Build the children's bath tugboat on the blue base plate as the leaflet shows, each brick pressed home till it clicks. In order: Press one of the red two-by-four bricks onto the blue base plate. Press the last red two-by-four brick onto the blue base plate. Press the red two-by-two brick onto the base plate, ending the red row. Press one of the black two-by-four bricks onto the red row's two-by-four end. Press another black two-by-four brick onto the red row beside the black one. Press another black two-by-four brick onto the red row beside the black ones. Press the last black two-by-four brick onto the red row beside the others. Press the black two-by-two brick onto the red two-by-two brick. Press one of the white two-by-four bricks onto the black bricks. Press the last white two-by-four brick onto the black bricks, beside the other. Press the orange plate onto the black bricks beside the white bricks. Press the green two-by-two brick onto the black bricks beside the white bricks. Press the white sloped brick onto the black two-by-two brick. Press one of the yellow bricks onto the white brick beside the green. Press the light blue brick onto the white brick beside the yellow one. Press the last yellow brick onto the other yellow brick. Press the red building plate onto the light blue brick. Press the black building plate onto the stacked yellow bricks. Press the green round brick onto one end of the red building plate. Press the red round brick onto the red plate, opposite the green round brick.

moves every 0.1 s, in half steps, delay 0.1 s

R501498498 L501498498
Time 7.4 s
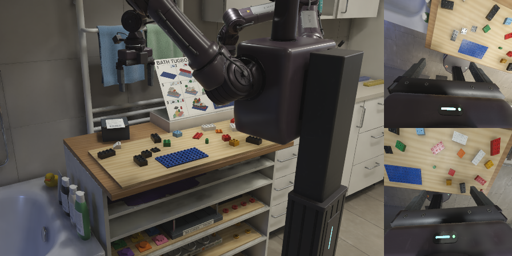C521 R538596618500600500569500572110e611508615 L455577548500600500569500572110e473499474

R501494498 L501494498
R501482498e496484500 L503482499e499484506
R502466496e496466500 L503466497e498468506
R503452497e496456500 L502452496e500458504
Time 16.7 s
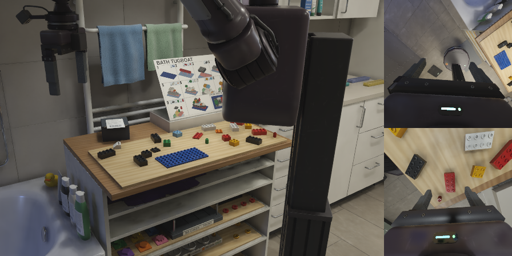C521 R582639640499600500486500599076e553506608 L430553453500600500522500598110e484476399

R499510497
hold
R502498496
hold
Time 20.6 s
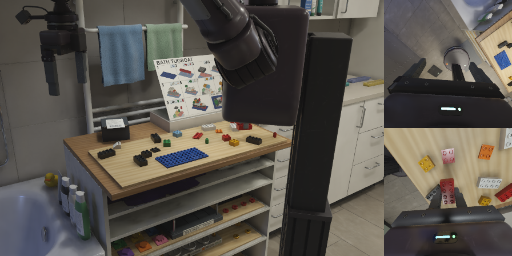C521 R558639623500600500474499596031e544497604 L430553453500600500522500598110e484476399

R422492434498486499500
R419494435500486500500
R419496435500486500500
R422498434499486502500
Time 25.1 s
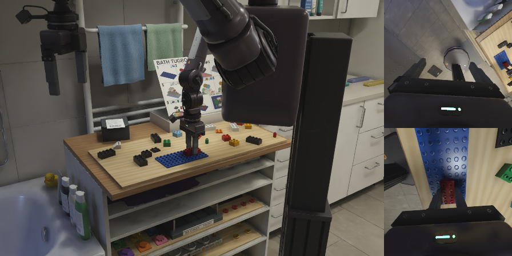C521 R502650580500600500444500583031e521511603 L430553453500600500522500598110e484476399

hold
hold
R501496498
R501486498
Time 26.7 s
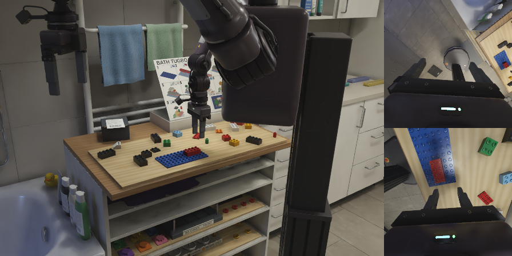C521 R509636591500600500453500588047e536497603 L430553453500600500522500598110e484476399

R503498503
R501498513502502501500
R499494528504506502500
R499492543506508502500e516500503
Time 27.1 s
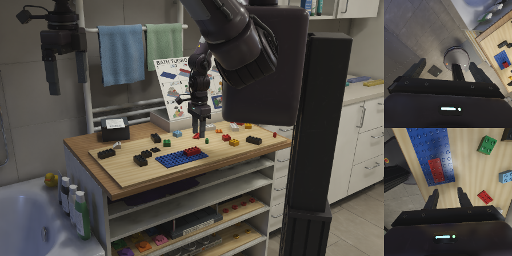C521 R509636592500600500454500589047e537497603 L430553453500600500522500598110e484476399

R502490557508512501500e524500506
R504488571508516501500e528500506
R508484584508518501500e533500505
R515482591510520502500e539502506
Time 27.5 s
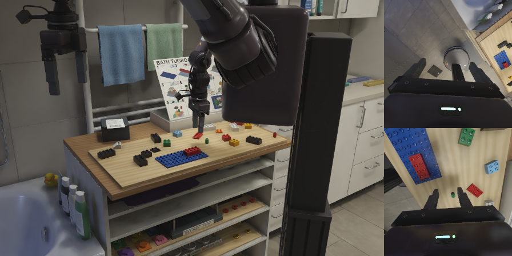C521 R509634605499600506462494593047e542496603 L430553453500600500522500598110e484475399

R523480599509522504500e543504506
R531482600509524504500e546508505
R541482602507526503500e548514505
R551484600506528502500e549520508
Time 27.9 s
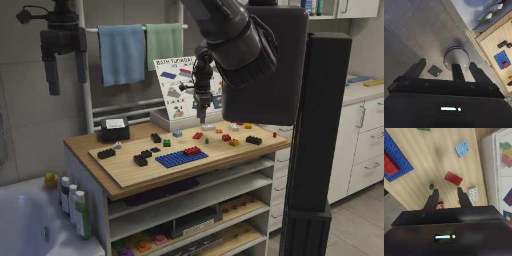C521 R513631627498599512479488597047e551497604 L430553453500600500522500598110e484476399

R557486594504530502500e549524508
R567492588504530502500e547530507
R571498578502530501500e545534506
R573504568499528502500e541538507
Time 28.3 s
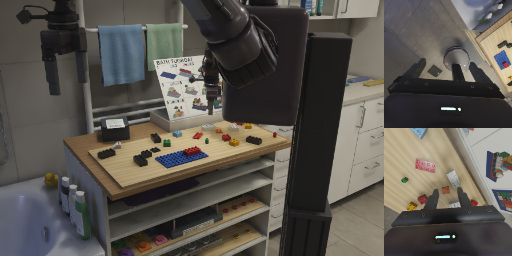C521 R525628648500599515501485599047e563501605 L430553453500600500522500598110e484476399

R573510558497528503500e536542507
R571514548495526502500e530542506
R569518538494524499500e523546508
R563522531493522501500e517546507
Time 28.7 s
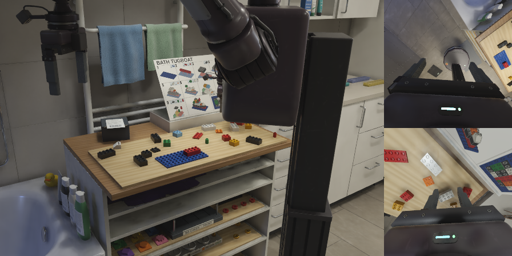C521 R541631662501599512522488597047e571509606 L430553453500600500522500598110e484476399

R554522526493522501500e512550507
R548520521493520501500e508546506
R539520517495516502500e499540506
R533518514496514500500e495538507
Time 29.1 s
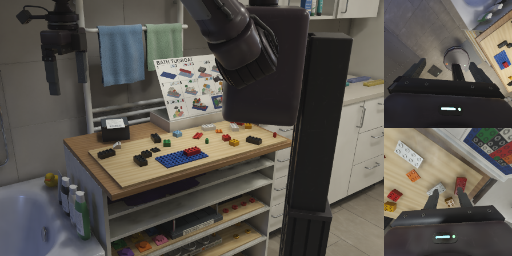C521 R553636668502600506538494592047e574519608 L430553453500600500522500598110e484476399

R525512513496512500500e491534507
R518508514496510500500e490532509
R514506513497508501500e487530505
R510502513497508501500e484526506
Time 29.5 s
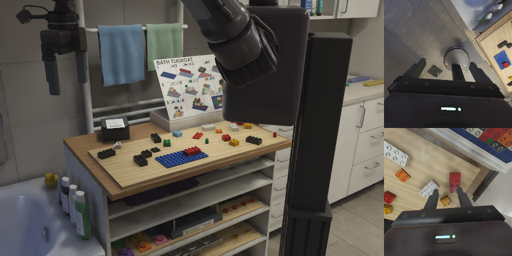C521 R559640672501600502546498589047e573526609 L430553453500600500522500598110e484476399

R506498511497506501500e482522505
R505498509499504502500e487518505
R503496508500504500500
R501494507500504500500
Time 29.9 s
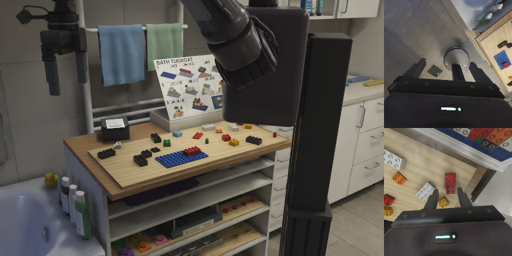C521 R560640675500600500550500586047e571530609 L430553453500600500522500598110e484476399

R500496504
R501496503
hold
hold
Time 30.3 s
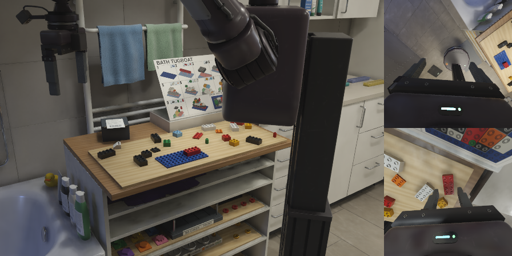C521 R560640677500600500552500586047e569531610 L430553453500600500522500598110e484476399

R503508499502500501500
R503522499
R502536496
R501544498
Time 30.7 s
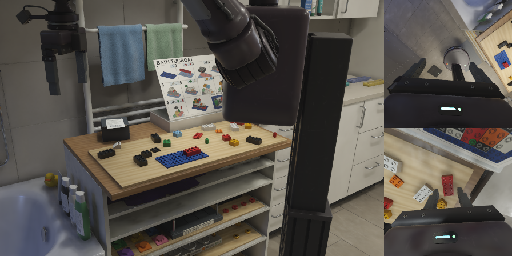C521 R560642677500600500552500586047e568532610 L430553453500600500522500598110e484476399

R503538499
R502526496
R502512496
R502502496
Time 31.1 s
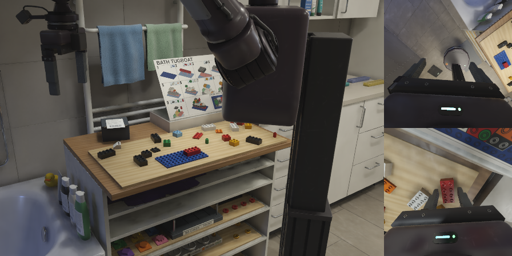C521 R560651677500600500552500586047e564536611 L430553453500600500522500598110e484476399

hold
hold
R501498498500500500460
R501498498500500500460
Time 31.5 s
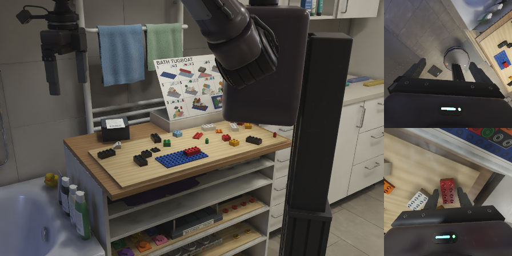C521 R560651677500600500552500586047e563537611 L430553453500600500522500598110e484476399

R502498496500500500460
hold
hold
R501496498502500501463
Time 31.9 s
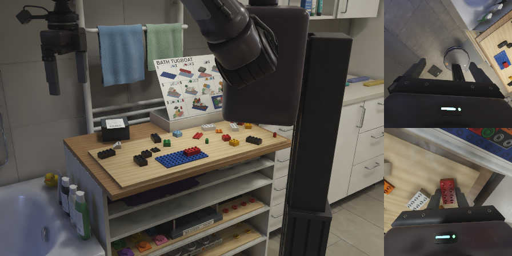C521 R560651677500600500552500586031e563537611 L430553453500600500522500598110e484476399

hold
hold
R502496496
R500480496
R497462492
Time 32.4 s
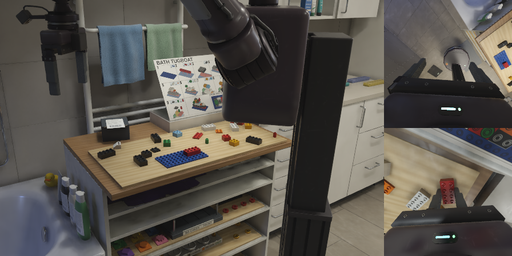C521 R560651677500600501552499586031e564536611 L430553453500600500522500598110e484476399

R484450471499492502500
R467444445497484501500e558466488
R454450424498478499500
R446464414498474499500
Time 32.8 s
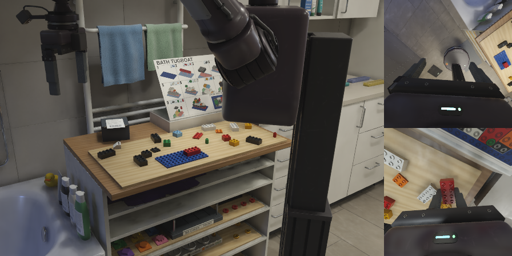C521 R556642671499600501547500588031e574529609 L430553453500600500522500598110e484476399

R443474410500474500500
R441480409500474500500
R441486409500472500500
R441488409497472501500
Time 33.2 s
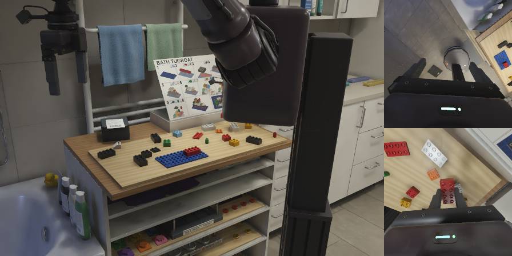C521 R544635652500600501528499596031e584524604 L430553453500600500522500598110e484476399

R441490409497472501500
R442494408500472500500e499506502
R440496407500470500500
R439498409500470500500
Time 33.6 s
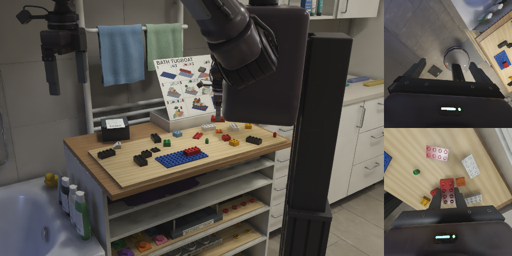C521 R531634633500600501507499600031e586523603 L430553453500600500522500598110e484475399

R441500409500472500500
R439500409499472502500
R442502408498472499500
R442504408498472499500
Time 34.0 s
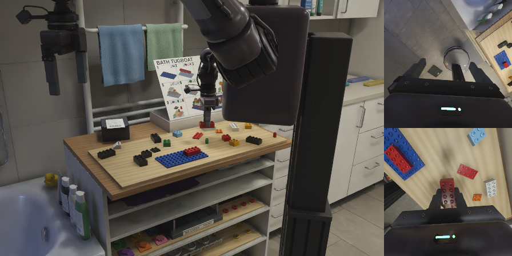C521 R517634613499600501485499599031e580525606 L430553453500600500522500598110e484475399

R441506409500472500500
R441506409500472500500
R441508409500474500500
R441512409500474500500
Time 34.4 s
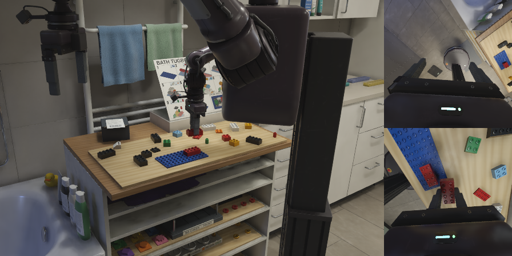C521 R505635596500600500466500594031e566531611 L430553453500600500522500598110e484475399

R444516413500476500500
R451520422499480502500
R467522445499486502500
R481522468502492501500e456516496
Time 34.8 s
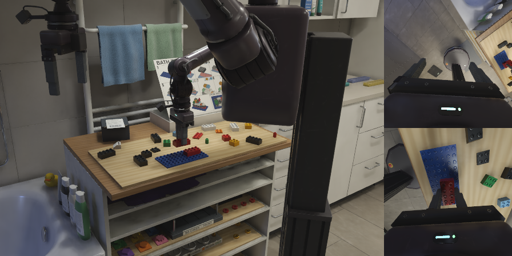C521 R491639575500600500448500585031e548539611 L430553453500600500522500598110e484475399

R493514486500496500500e473506497
hold
hold
hold
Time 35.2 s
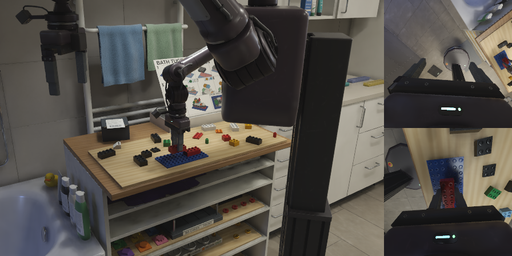C521 R488642571500600500444500583031e542541611 L430553453500600500522500598110e484476399

R505512498
R507526499502498501500
R506526501
R506518502
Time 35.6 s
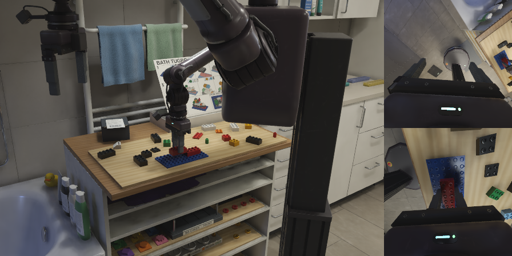C521 R489645571500600500444500583031e542542610 L430553453500600500522500598110e484476399

R506512501
R504508500
R503504497
hold
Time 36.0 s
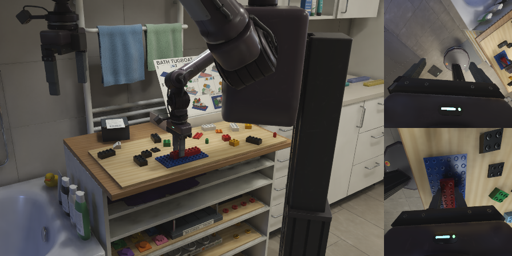C521 R489649572500600500444499583031e542543610 L430553453500600500522500598110e484476399

R501500498
R498500499
R499500497
R500500496
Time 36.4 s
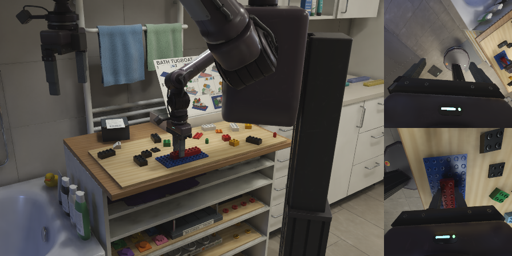C521 R490649571500600501444499583031e542544610 L430553453500600500522500598110e484476399

R497500497
R496500498
R496506498
R499514497
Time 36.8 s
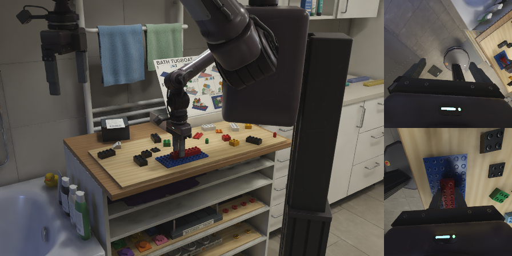C521 R489649571500600501444500583031e541544610 L430553453500600500522500598110e484476399

R501520498
R502526501
R502512501
R503502499
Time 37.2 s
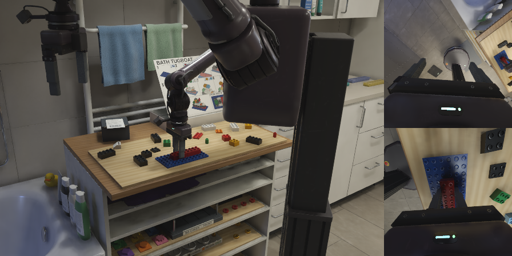C521 R489650571500600501444499583031e541544610 L431553453500600500522500598110e484476399

R503500499
hold
hold
hold
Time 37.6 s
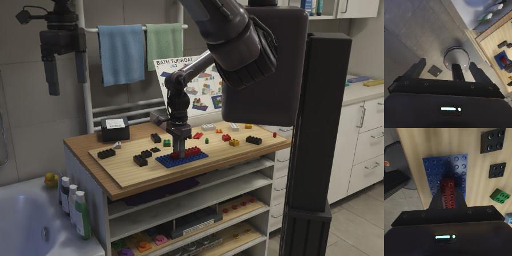C521 R489650571500600501444499583031e542544610 L430553453500600500522500598110e484476399

R501500498500500500516
hold
hold
hold
hold
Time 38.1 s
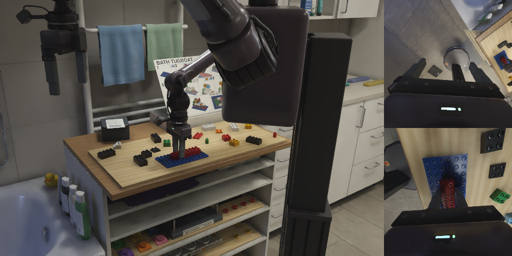C521 R489650571500600501444499583040e541544610 L430553453500600500522500598110e484476399

R503498499
R503494499
R503480499
R506464502
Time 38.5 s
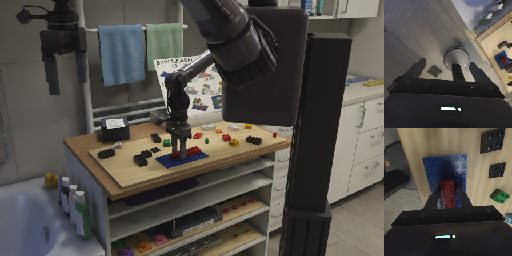C521 R489650571500600501444499583047e542544610 L430553453500600500522500598110e484476399

R525456522500504500500
R548456545500508500500
R569466562500510500500
R578480573500512500500
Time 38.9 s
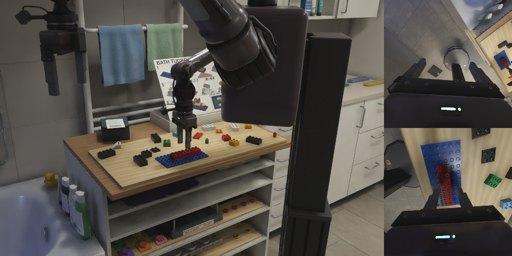C521 R496640578500600501447499585047e551539612 L430553453500600500522500598110e484476399

R581488576498514499500
R579492575500514500500
R577496574500514500500
R580500573500514500500e570468474
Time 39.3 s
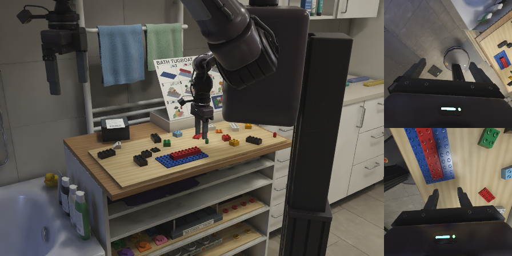C521 R514638595500600500456500590047e572528609 L430553453500600500522500598110e484476399

R581502574500514500500
R580504573500514500500
R576508572500512500500
R569512567502510501500
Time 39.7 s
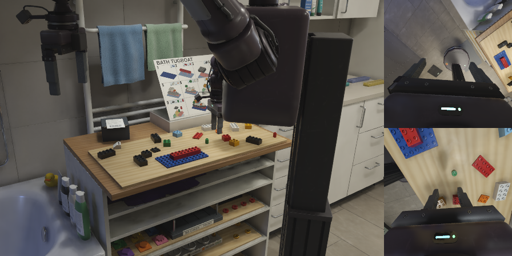C521 R531639612500600500466500594047e586521603 L430553453500600500522500598110e484476399

R551516548502508501500
R534516528500506500500
R515508511
hold
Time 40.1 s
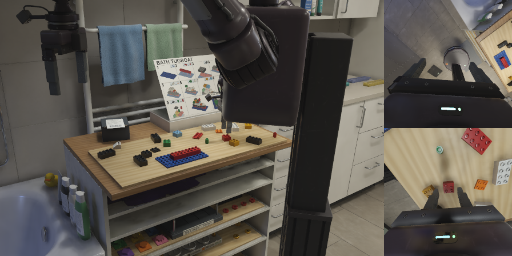C521 R541643622500600500471500596047e589519601 L430553453500600500522500598110e484476399

R501498498
hold
R503502499
R503516499
R501530498
